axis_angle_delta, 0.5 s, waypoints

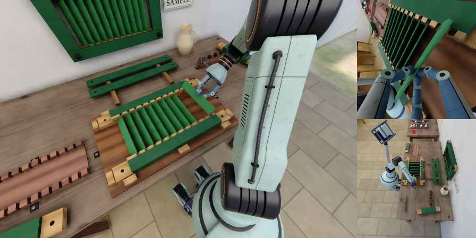R 327 -172 71, 3 74 -67, -8 -66 -74, 4, tips 0 -13 145, 6 6 143, -6 6 143. Base. Head -37 56. Camera 34 168 517, 45 -33 -83, -60 -80 0

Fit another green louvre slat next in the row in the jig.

position: -0.2 0.7 -0.5; rotation: 0.98 0.12 -0.14 0.8; gripper: 0.0; thumb: 0.0 1.1 -0.6; index: -0.9 -0.7 -0.7; middle: 0.9 -0.7 -0.7
base: 0.0 0.0 0.0
head: 0.1 0.0
